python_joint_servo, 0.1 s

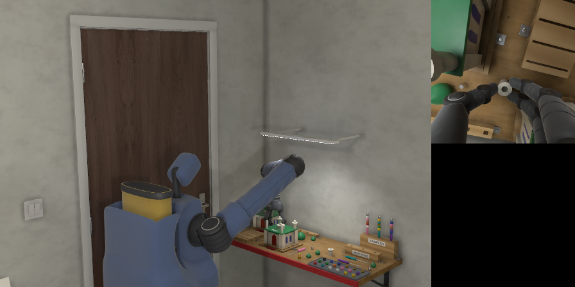R joints 118 9 -119 82 -70 31 64, 853 36 53, 0 0 -100, -13 99 0, 18, tips 0 -21 176, 15 21 177, -15 18 178. Torso joints 462. Base. Camera -1581 -1869 1049, 71 69 -16, 70 -72 -1
arm.servo_j([2.057, 0.156, -2.084, 1.431, -1.214, 0.533, 1.119])
arm.gripper.move(0.018)
arm.move_thumb(0.000, -0.021, 0.176)
arm.move_index(0.015, 0.021, 0.177)
arm.move_middle(-0.015, 0.018, 0.178)
torso.move(0.462)
base.move(0.000, 0.000, 0.000)

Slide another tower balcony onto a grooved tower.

arm.servo_j([2.063, 0.155, -2.082, 1.427, -1.220, 0.539, 1.115])
arm.gripper.move(0.003)
arm.move_thumb(0.000, -0.012, 0.173)
arm.move_index(0.015, 0.015, 0.176)
arm.move_middle(-0.015, 0.010, 0.175)
